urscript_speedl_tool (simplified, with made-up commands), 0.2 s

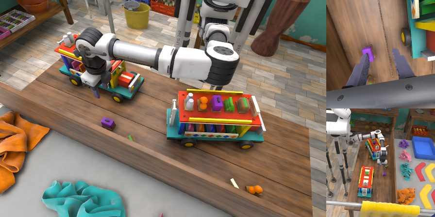R -206 549 455, -10 99 5, 39 -1 92, 44. Base. Camera 721, 5 82 57, 100 -6 0

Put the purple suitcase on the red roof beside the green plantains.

speedl(in_tool([-0.098, -0.112, 0.163, -0.01, -0.23, 0.00]), a=5)
rq_move(152)
set_base([0.000, 0.000, 0.00])
